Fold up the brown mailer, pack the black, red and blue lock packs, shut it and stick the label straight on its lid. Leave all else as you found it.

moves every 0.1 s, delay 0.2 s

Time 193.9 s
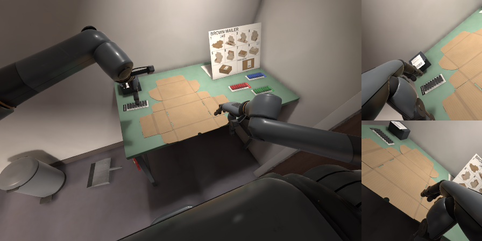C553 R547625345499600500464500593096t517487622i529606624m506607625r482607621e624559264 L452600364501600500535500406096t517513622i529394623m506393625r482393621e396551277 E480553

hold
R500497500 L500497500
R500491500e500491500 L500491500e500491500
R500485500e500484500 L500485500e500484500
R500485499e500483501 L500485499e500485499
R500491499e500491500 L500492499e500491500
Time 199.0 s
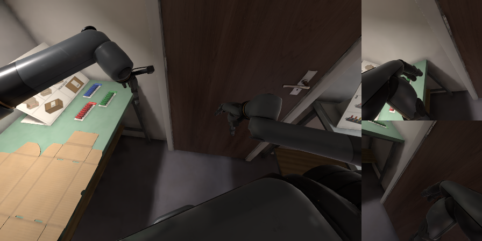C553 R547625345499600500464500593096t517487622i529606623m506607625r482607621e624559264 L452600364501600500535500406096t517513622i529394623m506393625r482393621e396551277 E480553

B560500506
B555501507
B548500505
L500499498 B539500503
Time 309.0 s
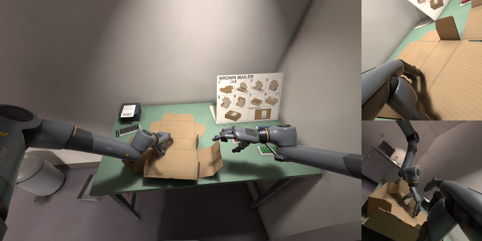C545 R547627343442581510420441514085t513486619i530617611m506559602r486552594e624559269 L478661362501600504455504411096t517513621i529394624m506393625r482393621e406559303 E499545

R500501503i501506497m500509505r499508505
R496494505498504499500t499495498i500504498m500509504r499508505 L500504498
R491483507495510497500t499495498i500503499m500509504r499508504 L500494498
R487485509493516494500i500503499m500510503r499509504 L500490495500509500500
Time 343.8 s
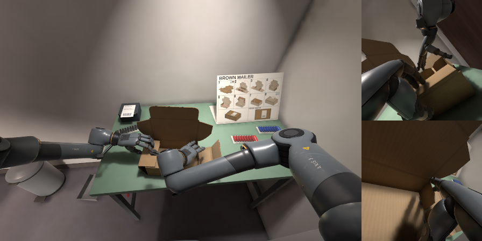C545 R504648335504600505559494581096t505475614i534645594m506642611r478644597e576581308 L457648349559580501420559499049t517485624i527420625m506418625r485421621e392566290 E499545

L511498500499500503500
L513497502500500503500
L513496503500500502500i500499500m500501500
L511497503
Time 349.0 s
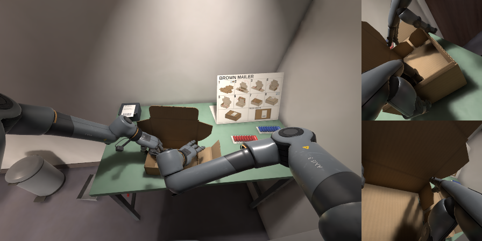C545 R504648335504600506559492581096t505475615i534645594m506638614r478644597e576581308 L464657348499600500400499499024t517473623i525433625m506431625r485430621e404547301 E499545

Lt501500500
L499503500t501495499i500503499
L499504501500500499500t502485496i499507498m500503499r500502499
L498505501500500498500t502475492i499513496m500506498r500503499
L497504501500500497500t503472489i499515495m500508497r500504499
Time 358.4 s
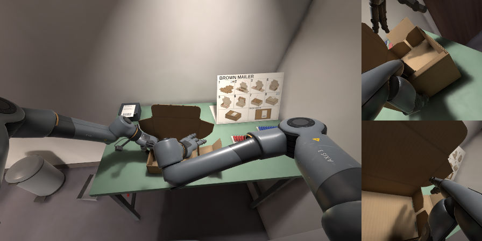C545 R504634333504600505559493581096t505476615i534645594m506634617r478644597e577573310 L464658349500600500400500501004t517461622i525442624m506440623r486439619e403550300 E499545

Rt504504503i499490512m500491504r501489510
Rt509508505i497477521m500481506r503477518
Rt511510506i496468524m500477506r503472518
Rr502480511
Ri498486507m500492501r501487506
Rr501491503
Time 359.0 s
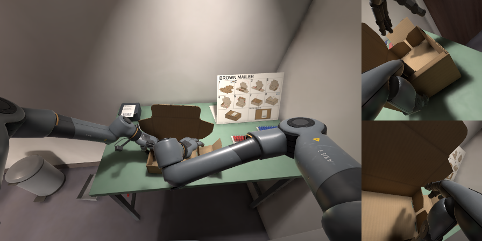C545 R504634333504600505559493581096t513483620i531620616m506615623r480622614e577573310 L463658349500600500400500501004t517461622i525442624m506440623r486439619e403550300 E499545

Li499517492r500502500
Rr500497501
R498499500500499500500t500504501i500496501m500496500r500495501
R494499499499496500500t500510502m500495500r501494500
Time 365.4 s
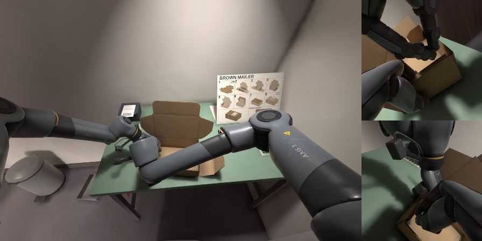C545 R465639331501600493484507598000t516541622i524551624m506550624r487551621e558571314 L464658349500600500400500501005t516463623i524442624m506440624r486439621e403550301 E499545

Ri500500499m500500499
R500501500i500499500
R499504501500501500500m500499500
R499507501
R499508500
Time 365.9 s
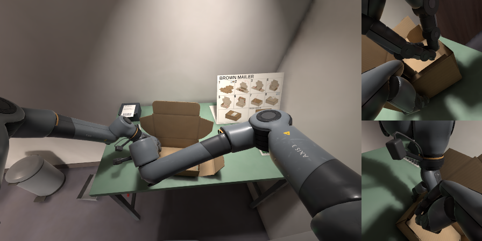C545 R465640331501600493484507598000t516540623i524552624m506551624r487551621e558571314 L464658349500600500400500501005t516463623i524442624m506440624r486439621e403550300 E499545

R500509500t500502500
R500511498 L500500500
R500514498 L500501500
R501516497 L500502500
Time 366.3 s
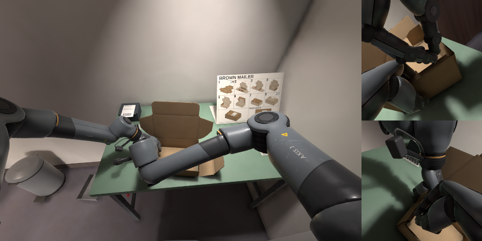C545 R464641332501600494485506599000t516538623i524549624m506550624r487551621e557572314 L463659349500600500400500501005t516463623i524443624m506440624r486439621e403551301 E499545

R501517496
R501519496 L500501500
R501520495
R501521495i500504501
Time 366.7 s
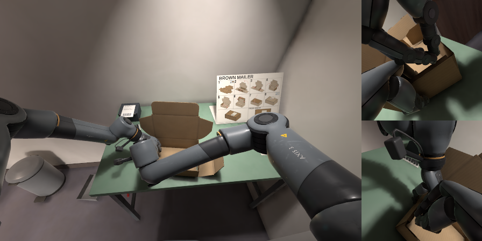C545 R464642333500600495485505599000t515538624i524547623m506549624r487551621e557573314 L463659350500600500400500501005t516463623i524443624m506440624r486439621e403551301 E499545

Rt501503498e497505499
R502521494i500505502
hold
Rt501503499 L499501500
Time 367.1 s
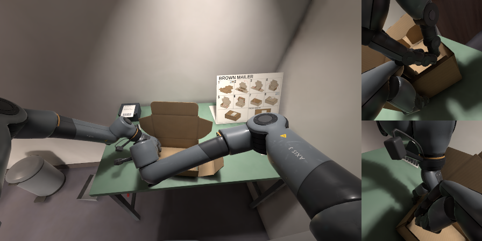C545 R463642334499600496485504599000t515537623i523547622m506549624r487551621e557573314 L463659350500600500400500501005t516463623i524443624m506440624r486439621e403551301 E499545

Lt503491497i500507498
hold
R501520494i500506502
hold
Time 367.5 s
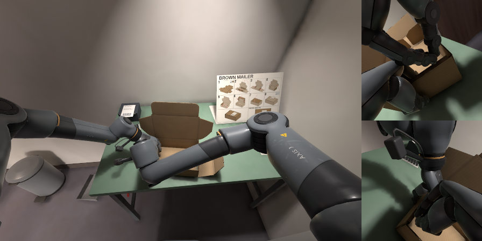C545 R463642334499600496485504599000t515537623i523547622m506549623r487551621e557572314 L463659350500600500400500501005t516463623i524442624m506440624r486439621e403551301 E499545

hold
R502511494 L499499500
R502502494
R501496495 L499499500
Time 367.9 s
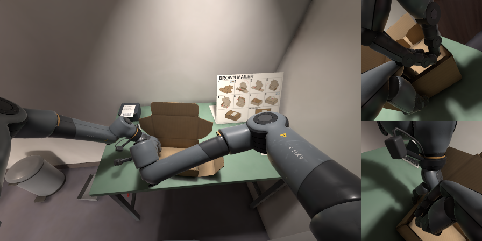C545 R463642333499600496485504599000t515537623i524547621m506549623r487551621e557573314 L463659350500600500400500501005t517463623i524442624m506440625r486439621e403551301 E499545

R501491497499500499500
R503486499t500503499i500499500
R505487499t500508497i500495498m500498499e504490502
R504492500t501511497i499493498 L501500500
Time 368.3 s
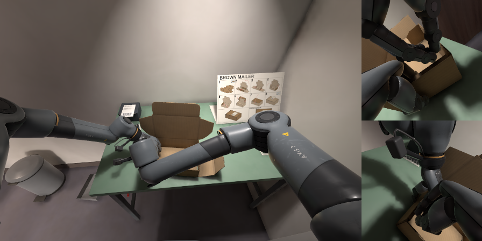C545 R465640331501600493485507599000t516539622i524552624m506550624r487551621e558571314 L464658349500600500400500501005t517463623i524442625m506440625r486439621e403550300 E499545

Rt500507498i500496499
Rt500500501i500500501m500500501
Rm500500501
R503497499t500499500m500500499r500501500 Lt502489497i500509497m500503499r500502499
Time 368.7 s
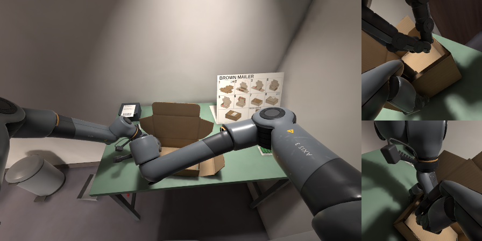C545 R466636331501600493485507599000t515541622i524551624m506550624r487551621e559569315 L464659349500600500400500501005t517463623i524442625m506440625r486439621e403551301 E499545

R518483498t500494501i501506501m500507501r499507501 Lt503480492i499514494m500506497r500503499
R534470499501498501500t499483501i502519501m500518501r498517501 Lt504476490i499516493m500507497r500504499
R543472501503491503500t500476501i503528501m500521501r498520501 Li499517493r500504499
R546481503504485504500i502518500m500520500r498519499e563482483 Lr500504499
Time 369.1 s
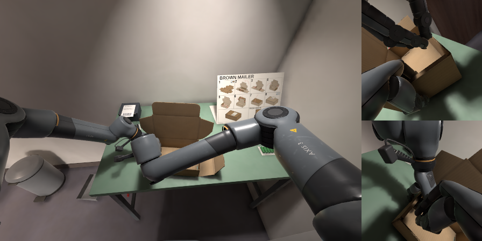C545 R469633331501600493485507599000t515538623i524552625m506552624r487553621e563567314 L464659349500600500400500501004t517462623i524442625m506440624r486439621e404551300 E499545

R543490505505482505500i501511499m500513499r499512499e562484476 Lr500504499
R538496506506481506500t501496500i500503499e558487470 Lr500504499
R537498506506480506500
R537498506506480506500t501500500
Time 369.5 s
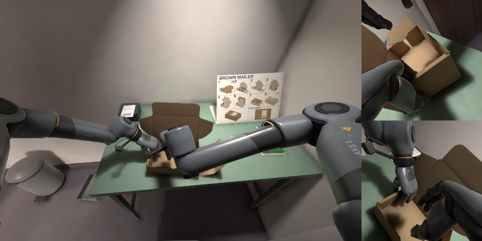C545 R487624333496600499466499594045t515515624i526577625m506576625r485576621e588560308 L464659349500600500400500501004t517462623i524442625m506441624r486440621e403551301 E499545

R538498506506480506500
R538498506505480505500
R537498507505480505500t501501500
R537498507505480506500
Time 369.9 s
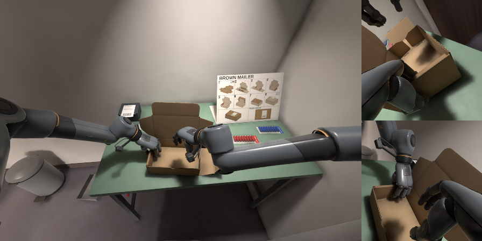C545 R503623336485599506440487579048t516514624i526579625m506579625r485578621e610555292 L464659349500600500400500501004t517462623i524442625m506441624r486440621e403551301 E499545

R537498507505480506500
R536497508506480507500
R537496509506481507500e494463497
R538496509506481506500e495476499
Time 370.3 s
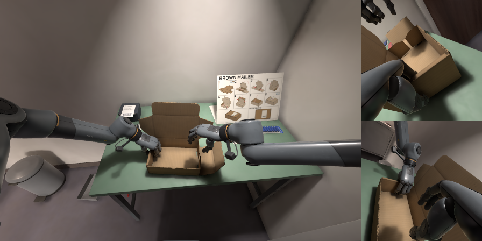C545 R519622339475597508420475555047t517515624i526579625m506579625r485578621e619545278 L464659349500600500400500501004t517462623i524442625m506441624r486440621e403551301 E499545

R539500508505480506500e498496502
R542505506505481507500e502510501
R547516502504486509500e506522498
R550526498502492511500e506525498
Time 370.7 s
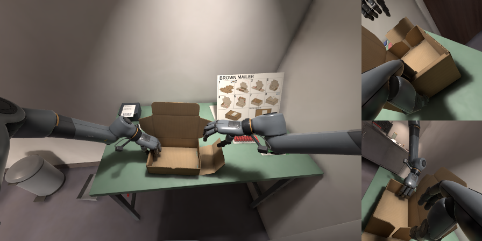C545 R535620343462592509412461526047t517515624i526579625m506579625r485578621e618535277 L464659349500600500400500501004t517462623i524442625m506441624r486440621e403551301 E499545

R550533495502497512500e502525504
R544533495502499511500
R526521497501500507500
R508507499
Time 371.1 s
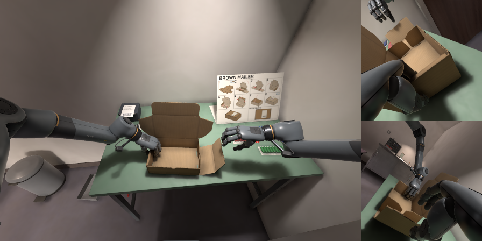C545 R556629342447584508417446511047t517515624i526579625m506579625r485578621e620545276 L464659349500600500400500501004t517462623i524442625m506441624r486440621e403551301 E499545

hold
hold
hold
R500513507499498500500
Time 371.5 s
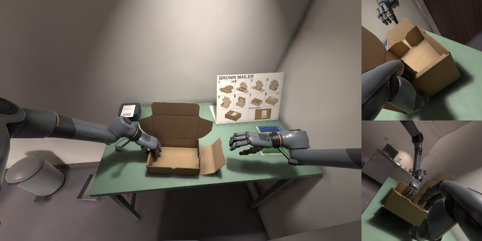C545 R562635342441581508420441511047t517515624i526579625m506579625r485578621e619549277 L464659349500600500400500501004t517462623i524442625m506441624r486440621e403551300 E499545

R499525513500497500500
R490526513500498500500
R481517510500499500500
R473501505501499503500
